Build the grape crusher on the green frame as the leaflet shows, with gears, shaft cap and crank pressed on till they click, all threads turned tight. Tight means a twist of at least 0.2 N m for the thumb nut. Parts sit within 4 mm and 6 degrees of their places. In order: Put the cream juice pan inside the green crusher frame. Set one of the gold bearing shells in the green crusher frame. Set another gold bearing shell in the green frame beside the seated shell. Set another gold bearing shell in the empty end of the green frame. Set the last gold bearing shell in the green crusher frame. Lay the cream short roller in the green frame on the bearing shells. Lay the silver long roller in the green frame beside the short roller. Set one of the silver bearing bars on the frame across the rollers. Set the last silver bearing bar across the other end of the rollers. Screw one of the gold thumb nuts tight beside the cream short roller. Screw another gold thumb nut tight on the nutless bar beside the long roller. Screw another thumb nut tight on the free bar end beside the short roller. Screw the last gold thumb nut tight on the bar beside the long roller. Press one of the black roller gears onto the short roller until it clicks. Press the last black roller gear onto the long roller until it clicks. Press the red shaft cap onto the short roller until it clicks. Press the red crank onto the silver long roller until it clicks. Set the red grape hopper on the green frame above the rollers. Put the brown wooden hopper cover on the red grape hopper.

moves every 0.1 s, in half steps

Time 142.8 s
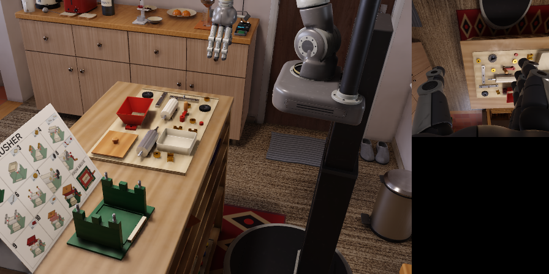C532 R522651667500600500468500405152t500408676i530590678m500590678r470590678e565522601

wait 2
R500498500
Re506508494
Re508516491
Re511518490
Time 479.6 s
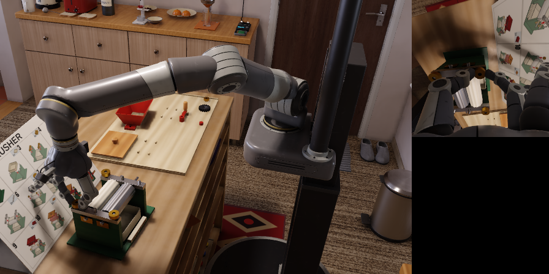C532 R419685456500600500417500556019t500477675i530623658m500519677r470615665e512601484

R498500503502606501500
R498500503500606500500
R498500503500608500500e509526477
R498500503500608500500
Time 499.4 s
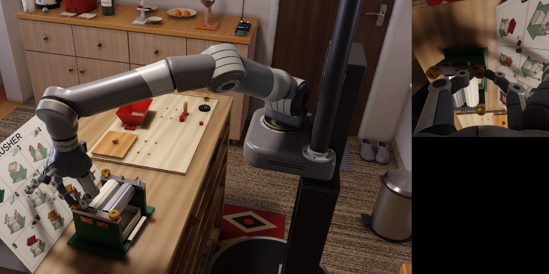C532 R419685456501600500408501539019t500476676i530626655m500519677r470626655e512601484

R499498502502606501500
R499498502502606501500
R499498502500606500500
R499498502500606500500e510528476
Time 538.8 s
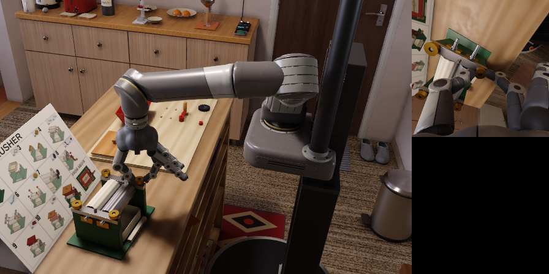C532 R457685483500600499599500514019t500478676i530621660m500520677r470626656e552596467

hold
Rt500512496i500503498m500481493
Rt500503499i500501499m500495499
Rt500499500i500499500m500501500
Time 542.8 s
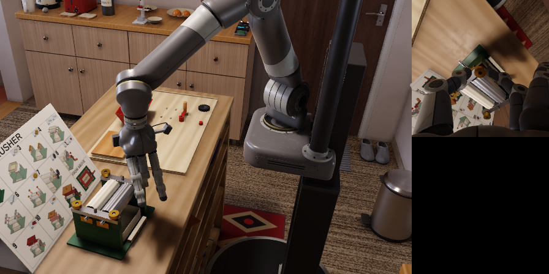C532 R457684483500600500548500412037t500468676i530622660m500529678r470625657e532562518

R501504498500460500500
R500502500500488500500
hold
R500500500500500500500
hold
Rt500504500i500503497m500497500
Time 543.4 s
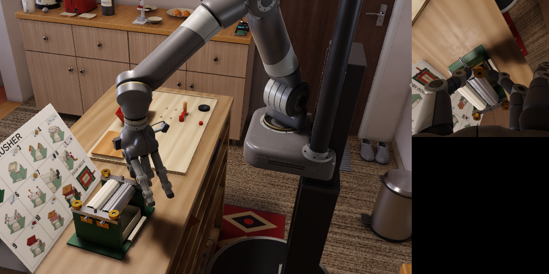C532 R457685483500600500558500419037t500468676i530622660m500529678r470625657e532562519

R501498503t500506500m500495500
hold
Rt500506500m500495500
R502500501t500506500m500495500
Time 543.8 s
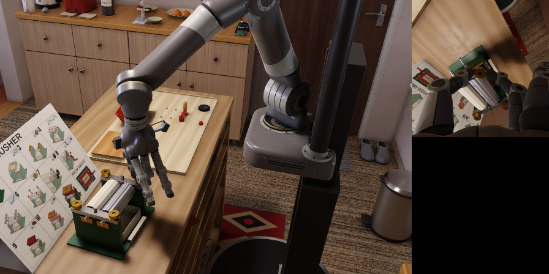C532 R457685483500600500558500419027t500474676i530621661m500524678r470625657e532562519

Rt500501500m500495500
Rt500502499m500499500
Rt500508497i500502498m500490496r500497502
Rt500516494i500499501m500480491r500494505
Rt500521492i500495504m500472488r500493506
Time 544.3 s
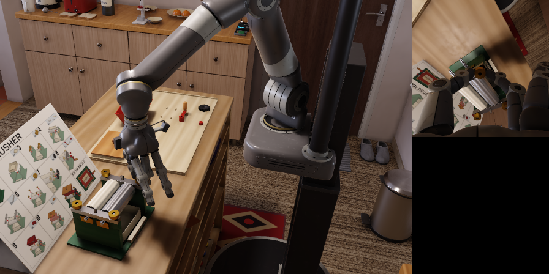C532 R457685483500600500558500419022t500476676i530619662m500521677r470622659e532562519

Ri500493505r500492506
Ri500492506r500492506
Ri500492505r500492506
Ri500506495r500506495
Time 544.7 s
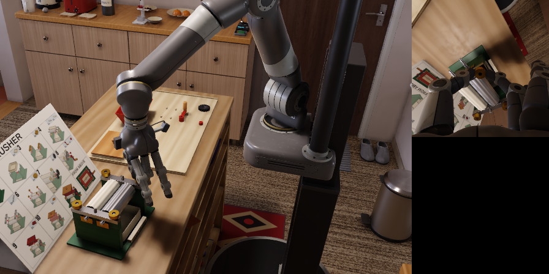C532 R457685483500600500558500419021t500476676i530611668m500520677r470613666e532562519

Rr500510492
Ri500511492r500510492
Ri500510492r500507494
Ri500508493r500505496
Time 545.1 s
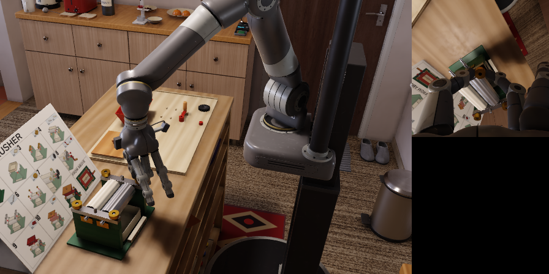C532 R457685483500600500558500419021t500476676i530622660m500520677r470623659e532562519

Ri500504496r500504497
Ri500503497
hold
hold
hold
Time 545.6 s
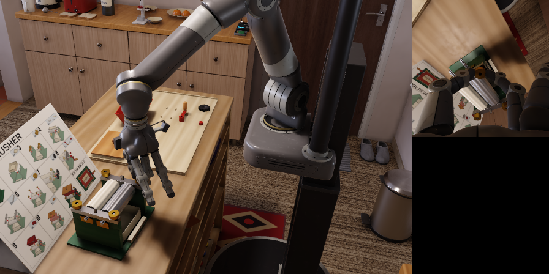C532 R457685483500600500558500419021t500476676i530625657m500520677r470625656e532562519

R500498500500528500500
R501498498500560500500
R501498498500582500500
R501498498500598500500e513504478
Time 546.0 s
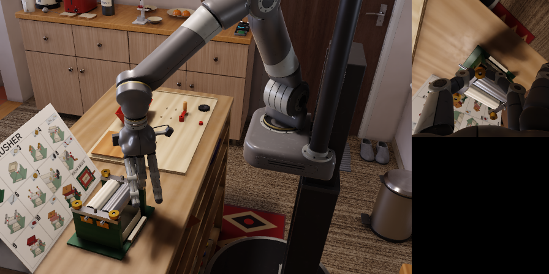C532 R457685483500600500531500405021t500476676i530625657m500520677r470625656e533562517

R501500498500604500500
R499500497500604500500
R499498497500606500500e514504473
R499498497500606500500
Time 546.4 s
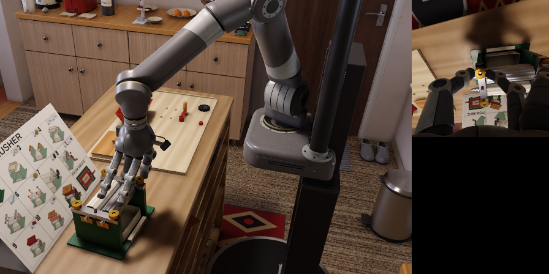C532 R457685483500600500453500412021t500476676i530625657m500520677r470625656e535563511

R499500497500606500500
R498500499500608500500e516510470
R498498499500608500500
R498500499500610500500
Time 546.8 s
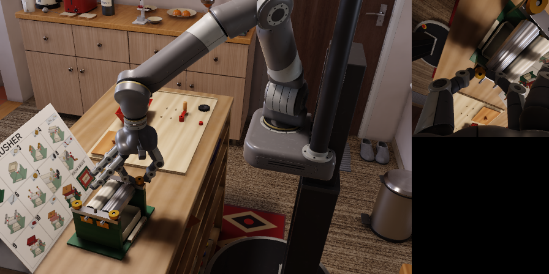C532 R457685483500600500401500486021t500476676i530625657m500520677r470625656e538565505

R498500499500610500500e516514461
R498498499500610500500
R498500499500610500500
R497500501500610500500e519524453
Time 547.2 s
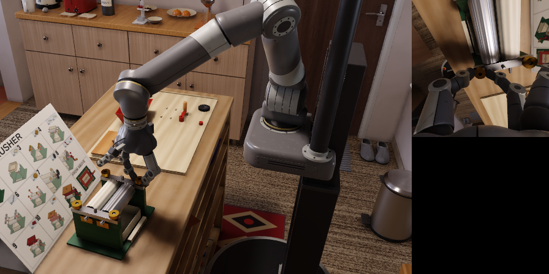C532 R457685483500600500424501565021t500477676i530625657m500521677r470625656e542568497

R497500501500610500500
R497500501502610501500
R499500502500610500500
R499500502500610500500e519544444
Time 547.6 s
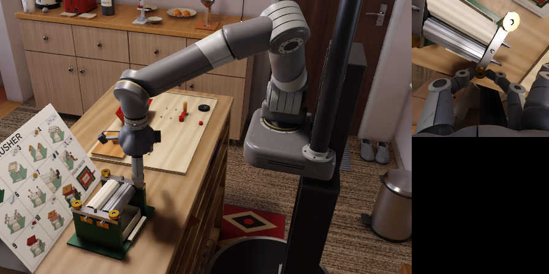C532 R457685483500600500500500600021t500477676i530625657m500521677r470625656e547575486

R499500502500610500500
R499500502500610500500
R499500502500610500500
R501500503501608498500
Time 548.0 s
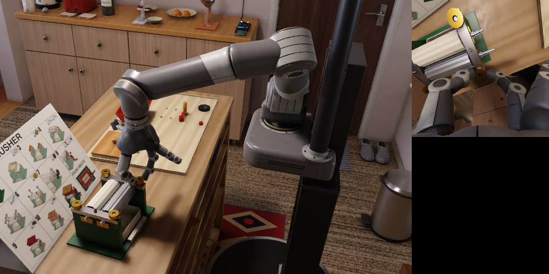C532 R457685483500600500575500566021t500477676i530625657m500521678r470625656e551586474

R501500503500594500500
R501500503500576500500
R501500503500548500500
R501500503500518500500
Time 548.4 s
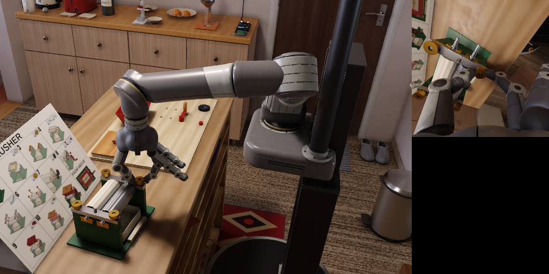C532 R457685483500600500599500513021t500477676i530625657m500521678r470625656e552596467

hold
hold
Rt500513495m500482493r500502498
Rt500503499i500501499m500495499r500501500
Rt500499500i500501500m500501500
